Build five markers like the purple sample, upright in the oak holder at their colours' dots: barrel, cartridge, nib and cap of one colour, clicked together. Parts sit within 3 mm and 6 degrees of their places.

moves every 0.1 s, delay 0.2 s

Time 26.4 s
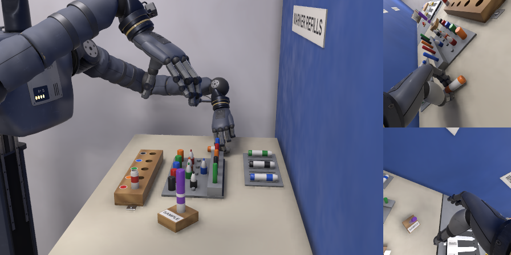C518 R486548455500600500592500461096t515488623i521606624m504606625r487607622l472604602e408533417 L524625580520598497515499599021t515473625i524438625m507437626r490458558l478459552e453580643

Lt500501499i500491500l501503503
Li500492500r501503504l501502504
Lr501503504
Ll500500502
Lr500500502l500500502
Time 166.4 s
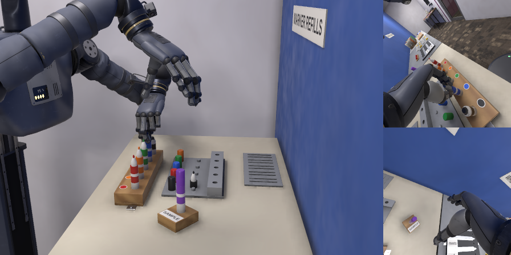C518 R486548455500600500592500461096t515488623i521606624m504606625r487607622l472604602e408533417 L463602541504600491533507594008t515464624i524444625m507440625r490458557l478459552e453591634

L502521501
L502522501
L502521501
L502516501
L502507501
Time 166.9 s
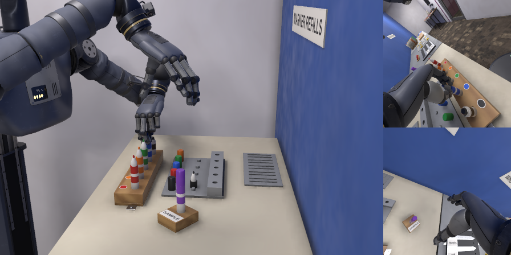C518 R485548455500600500592500461096t515488623i521606624m504606625r487607622l472604602e408533417 L463603541505599490533507594011t514467625i524443625m505439624r490458557l478459552e452591635

L501495501
L499491501t501492498i499504499m501505499
L499491500t500497499i500501499m500502499
L500494500t500501500i500499500m500500499
Lt500502500i500498500m499498499
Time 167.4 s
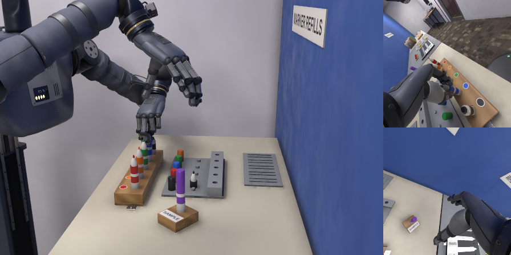C518 R486548455500600500592500461096t515488623i521606624m504606625r487607622l472604602e408533417 L463601542504600492533506594013t514468625i525442625m506437626r490458557l478459552e453591634

Lt500503500i500497500m500497500
Lt500504500i500496500m500496500
Li500494500r500501504l500501503
Lt501501499i499496500m501501499l500501504
Lm501502500l500501503
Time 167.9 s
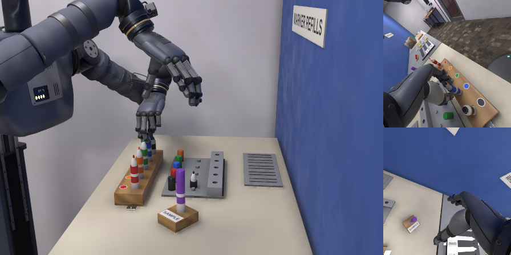C518 R487548455500600500592500461096t515488623i521606624m504606625r487607622l472604602e408533417 L463601542504600492533506594022t514472625i525437625m505433626r490458558l478460553e454590634

L500499500r500500502
L500495500r500500502l501500502
L500489500r500500502
L500482500r500500502
L500478499r500500502l500500502
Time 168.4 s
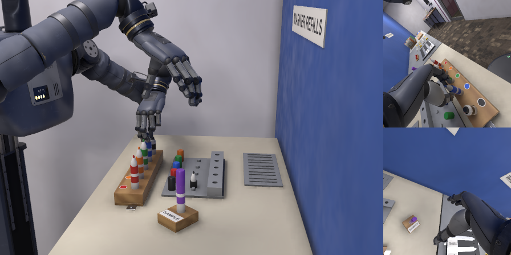C518 R487548455500600500592500461096t515488623i521606624m504606625r487607622l472604602e408533417 L464598542504600492533506594022t515472624i524435625m506435626r490459563l479461557e455590634

L503482496500498500500
L508489492501494501500r500500502
L516497485501490502500r500501501
L523503478501487501500e511507477
L528508474501484501500
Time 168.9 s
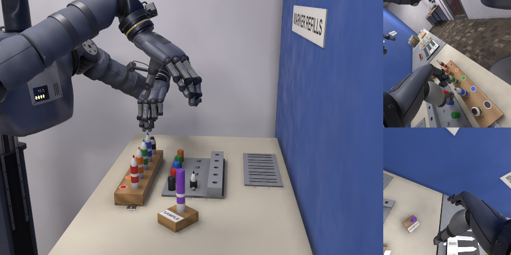C518 R486548455500600500592500461096t515488623i521606624m504606625r487607622l472604602e408533417 L467591538503600493525506597022t515472624i524435625m506435626r490459566l478461559e461588628

L530510472502482501500
L530512471502482501500
L530514471501482501500
L530516472501482501500
L529517473501482501500
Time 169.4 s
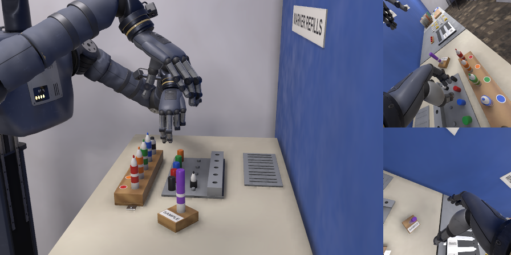C518 R487548455500600500592500461096t515488623i521606624m504606625r487607622l472604602e408533417 L483597523502600497494503600022t515472624i524435625m506435626r490460566l478461559e467591613

L526517476501483501500
L522516479501485500500
L517514483501488500500
L513513488500491500500
L508511493500495500500
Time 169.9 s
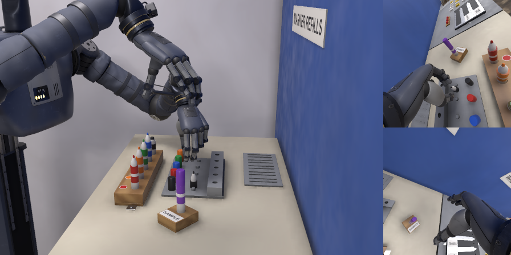C518 R487548455500600500592500461096t515488623i521606624m504606625r487607622l472604602e408533417 L496605511499600500465500594022t515472624i524435625m506435626r490460566l478461559e469594601

L504508497
L501504499
hold
L500500500
hold
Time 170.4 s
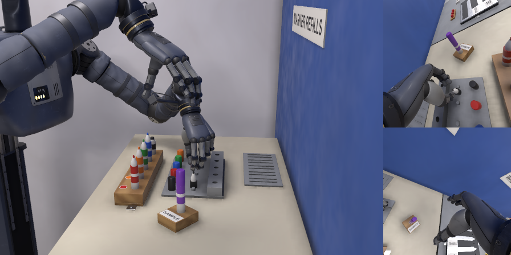C518 R487548455500600500592500461096t515488623i521606624m504606625r487607622l472604602e408533417 L498609509499600500461499592022t515472624i524435625m506435626r490460566l478461559e468595599

L500501500
L500506500
L500512500500500499500
L500517501
L500520500t500497500i500504500m500505500
L500517500t500496500
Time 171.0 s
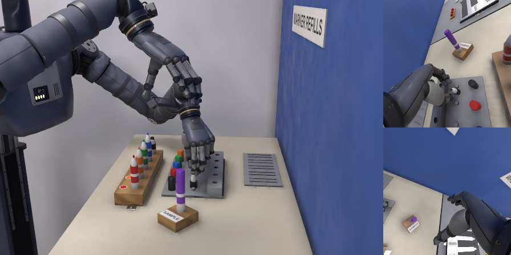C518 R487548455500600500592500461096t515488623i521606624m504606625r487607622l472604602e408533417 L498613509500600500461500592022t515472624i524435625m506435626r490460566l478461559e466597600

L500511500t500496500i500505500m500506499
Lt500496500i500505500m500506500
L500501500t500497500i500505500m500505500
Lt500501500i500505500m500499500
Li500505500m500499499
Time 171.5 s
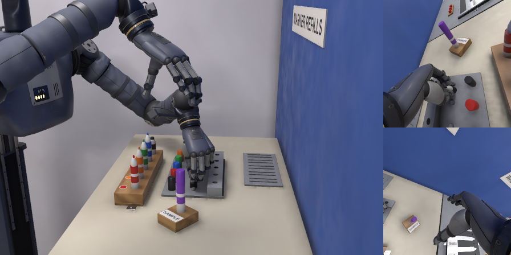C518 R487548455500600500592500461096t515488623i521606624m504606625r487607622l472604602e408533417 L498618509500600500461500592011t515468624i524442626m507442626r490460566l478461559e465599601

Lt500497500i500501500m500503499
Lt501492499i499501499m500505499r500500498l501500499
Lt501493498r500500497l501500498
L499496500l500500497
L499491501t501495499r500500497
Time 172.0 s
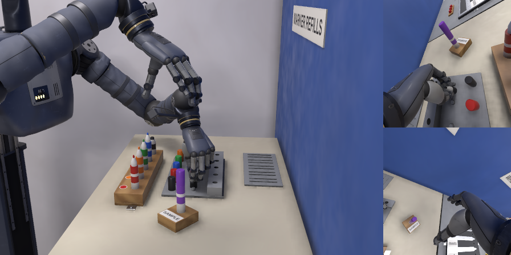C518 R487548455500600500592500461096t515488623i521606624m504606625r487607622l472604602e408533417 L498618509500600500461500592009t515467625i524444626m507442626r490460564l479461558e465599601

L497485505500502500500i500503499r500499498l500499498
L493483511500506500500r500499498
L486481520500511500500l500499498
L480480529500514500500t500494498m499504498r499499498
L475479535500516500500i499503499
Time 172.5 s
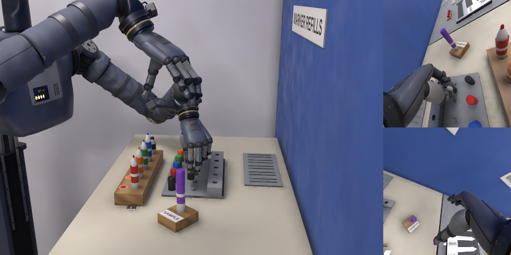C518 R487548455500600500592500461096t515488623i521606624m504606625r487607622l472604602e408533417 L495611513500600500470500595009t515467625i524444625m507443626r490459561l478459555e466596605

L473480538500518500500t500493498
L472481540500518500500m500504498r500499499l501500499
L472483540500518501500r500499498e489488535
L472484540501518501500e488487534
L472485540501518501500l500500499e486485534
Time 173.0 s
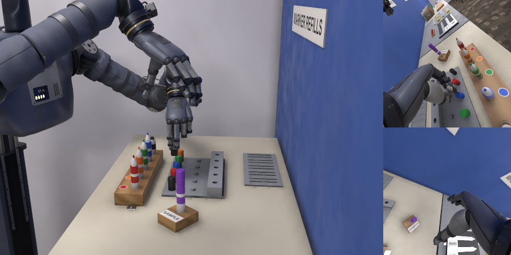C518 R487548455500600500592500461096t515488623i521606624m504606625r487607622l472604602e408533417 L481600534501600499501501600008t515467624i524444625m506443625r490458559l479459553e462589624

L474488537501516501500
L477491533500514501500
L481495527500512501500
L485499521501509501500
L491502513501505501500
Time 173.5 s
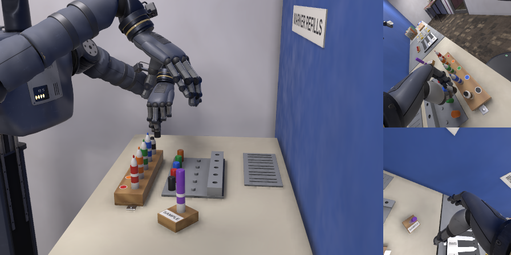C518 R486548455500600500592500461096t515488623i521606624m504606625r487607622l472604602e408533417 L468594552501600499528501596008t515467624i524444625m506443625r490458558l478459552e454581641

L495504507
L498503503500500500500
hold
hold
L500502501498500500500
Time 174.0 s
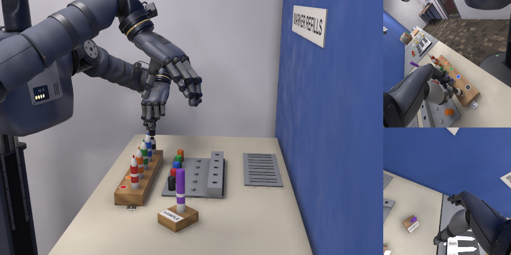C518 R487548455500600500592500461096t515488623i521606624m504606625r487607622l472604602e408533417 L465595556501600500533500595008t515467624i524444625m506443625r490458558l478459552e451579645

L500505501496500499500
L500508501497500499500
L500508501
L500508500
L500508500
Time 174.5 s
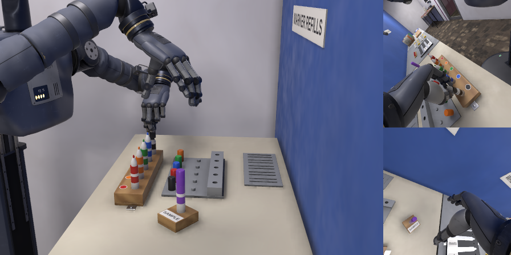C518 R486548455500600500592500461096t515488623i521606624m504606625r487607622l472604602e408533417 L465598557502600496532503595008t515467624i524444625m506443625r490458558l478459552e447579648

L500509500
L499511500
L499514501500500500500
L500517501
L501519502
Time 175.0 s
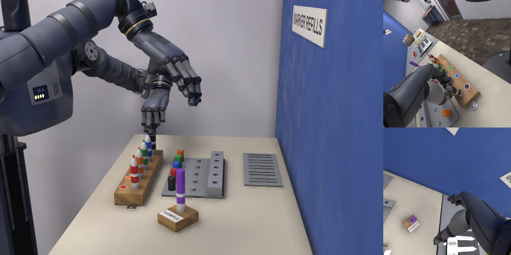C518 R486548455500600500592500461096t515488623i521606624m504606625r487607622l472604602e408533417 L465601556502600495532504595008t515468624i524445625m506444623r490458558l478459552e446580648

L501521502
L502522502
hold
L502517502
L501511502
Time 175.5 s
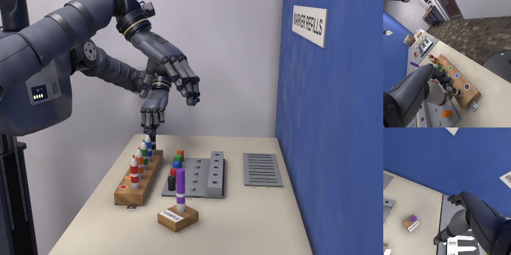C518 R485548455500600500592500461096t515488623i521606624m504606625r487607622l472604602e408533417 L465602556504600494532504595008t515469624i523446625m506445622r490458558l478459552e445580649

L501505502
L501500502t501494499
L501499501t500498500i500501500m500501500
L500498500t500501500i500500499m500500499
Lt499502500i500498500m500498499
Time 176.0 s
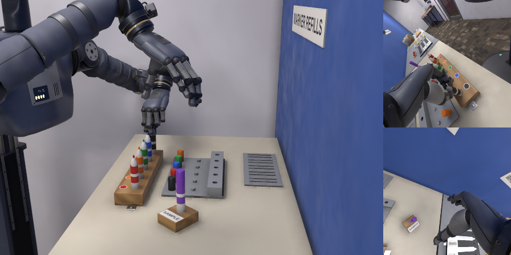C518 R487548455500600500592500461096t515488623i521606624m504606625r487607622l472604602e408533417 L465601556502600495533504594009t515469625i524445625m506445623r490458558l478459552e446580648

Lt500503499i500497500m500497499
Lt500504499i500496500m500496499
Lt500502500i500493500m500496501r500501502l500500501
Lt500499500i500493500m500495502r500502503l500501504
Lt500499500m500496502r500502504
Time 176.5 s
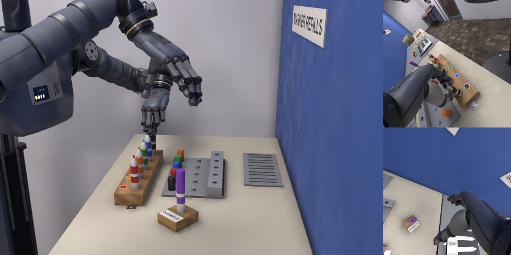C518 R487548455500600500592500461096t515488623i521606624m504606625r487607622l472604602e408533417 L465601556502600496533504594018t515473624i524440625m506440622r490458558l478459552e446580648

L500499500t500499500m500497502r500502503l500500503
L500495500m500498501r500501503l501500502
L500489500
L500482500m500499500r500500502l500500502
L500478499r500500502l500500502
